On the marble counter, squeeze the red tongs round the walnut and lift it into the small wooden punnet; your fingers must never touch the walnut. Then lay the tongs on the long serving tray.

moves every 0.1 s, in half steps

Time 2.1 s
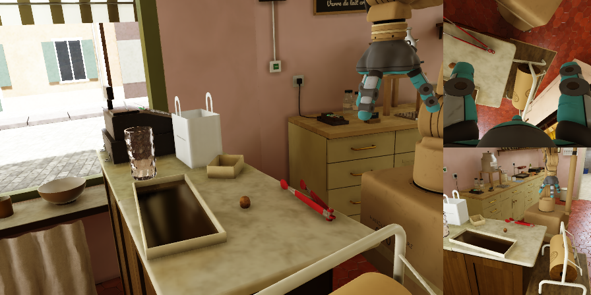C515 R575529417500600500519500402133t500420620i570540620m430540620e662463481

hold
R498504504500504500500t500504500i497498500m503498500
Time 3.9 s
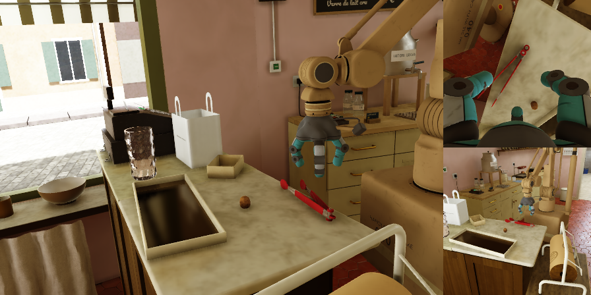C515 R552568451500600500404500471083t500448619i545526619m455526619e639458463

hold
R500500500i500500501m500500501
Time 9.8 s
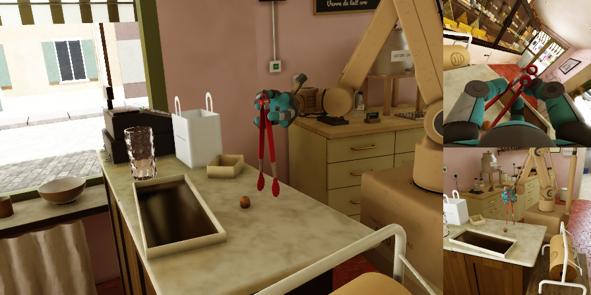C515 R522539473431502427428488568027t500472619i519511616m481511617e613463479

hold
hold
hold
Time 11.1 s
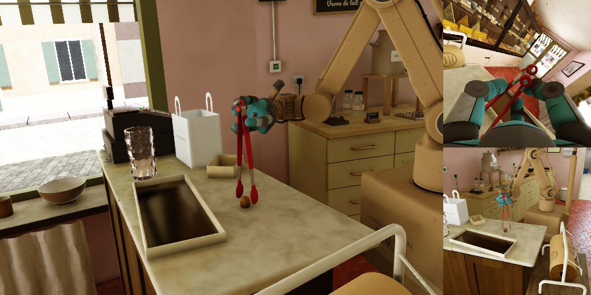C515 R507542470434500424425489565027t500472619i519511616m481511617e602467481

R496522500
R500520500
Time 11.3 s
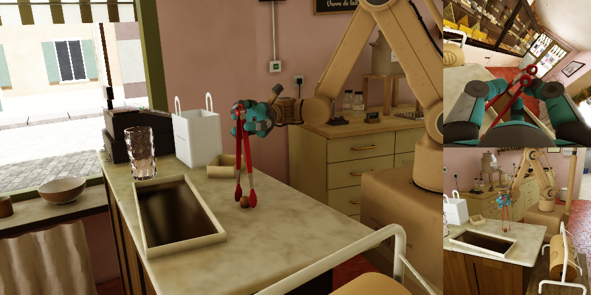C515 R506544470434500424425489565027t500472619i519511616m481511617e599469483

R500514500
R500508500
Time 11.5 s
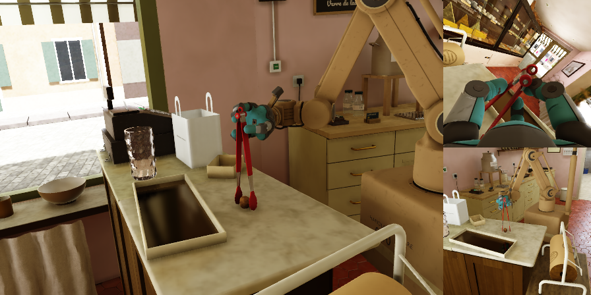C515 R506546470434500424425489565027t500472619i519511616m481511617e597470483

hold
hold
hold
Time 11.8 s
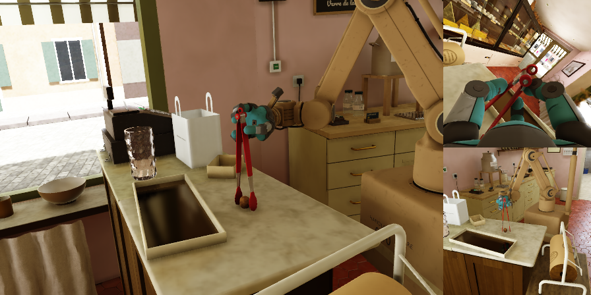C515 R506546470434500424425489565027t500472619i519511616m481511617e597470484

hold
Rt500509496i495497497m506497497
Rt500513492i489494492m511494492
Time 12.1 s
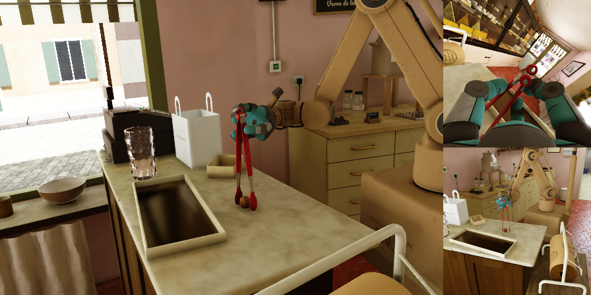C515 R506546470434500424425489565027t500472619i519511616m481511617e597470484

Rt500515491i487493490m513492490
R500496500i488493491
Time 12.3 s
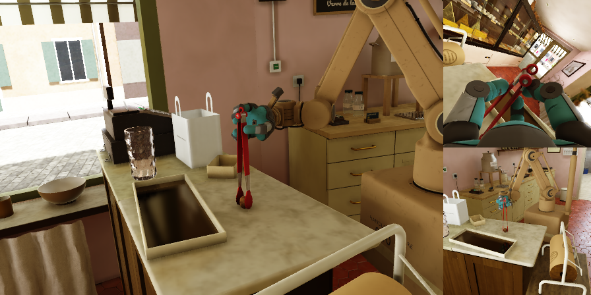C515 R506546470434500424425489565020t500474618i515509614m485509614e597470484

R500488500m509495493
R502478499
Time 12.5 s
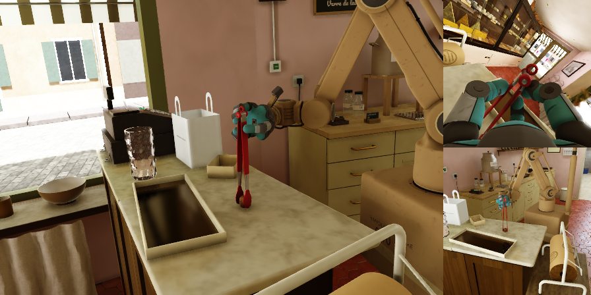C515 R506545470434500424425489565018t500474618i514508614m486508614e598470483

R502462499
R501446502
